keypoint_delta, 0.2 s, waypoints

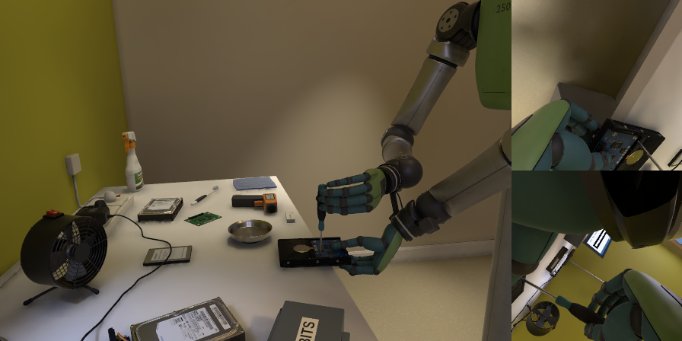R 128 234 666, -100 8 4, -4 -1 -100, 13, tips 13 30 126, 21 57 124, 4 58 123, -12 66 122, -27 70 109. L 166 369 703, -96 6 29, -1 -98 18, 11, tips 16 -30 126, 22 -57 124, 4 -54 121, -12 -52 121, -28 -62 109. Camera 373, -1 24 97, 100 4 0

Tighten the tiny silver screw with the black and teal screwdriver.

R499500508499500474502500500t504529490i499488495m501489495r500500501l500500500 L500502500500511498500489502t501476492i498509496m500505497r500502499l500500500
